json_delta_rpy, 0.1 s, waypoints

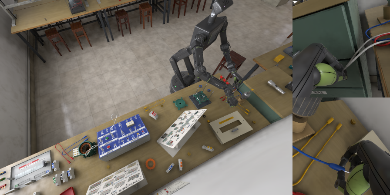R 642 -356 815, 2 1 -100, 100 3 2, 0, tips 17 36 105, 20 56 107, 6 45 63, -10 43 56, -22 42 51. L 567 -16 742, 35 -38 -85, -93 -8 -35, 0, tips 13 -42 126, 17 -50 125, 6 -44 69, -9 -40 62, -21 -40 55. Base. Camera 534 -1341 2018, -39 33 -86, 70 72 -4

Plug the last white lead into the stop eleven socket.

{"right": {"position": {"x": 0.3, "y": -0.4, "z": -0.1}, "rotation": {"roll": 0.1, "pitch": 0.0, "yaw": 0.0}, "thumb": {"thumb_x": 2.1, "thumb_y": 10.4, "thumb_z": -5.0}, "index": {"index_x": 0.7, "index_y": -9.5, "index_z": -6.7}, "middle": {"middle_x": 0.0, "middle_y": -0.1, "middle_z": -0.2}, "ring": {"ring_x": 0.7, "ring_y": 0.4, "ring_z": -0.3}, "little": {"little_x": 0.8, "little_y": -0.8, "little_z": 0.7}}, "left": {"position": {"x": -0.4, "y": 13.8, "z": 57.2}, "rotation": {"roll": -0.1, "pitch": 0.1, "yaw": 0.0}, "thumb": {"thumb_x": 4.0, "thumb_y": -25.4, "thumb_z": -9.8}, "index": {"index_x": 4.9, "index_y": 22.5, "index_z": -10.9}, "middle": {"middle_x": 0.0, "middle_y": 0.0, "middle_z": -3.9}, "ring": {"ring_x": 0.0, "ring_y": 0.0, "ring_z": -2.9}, "little": {"little_x": 0.0, "little_y": -0.2, "little_z": -2.6}}, "base": {"forward": 0.2, "left": -0.2, "turn_left": 0.0}}
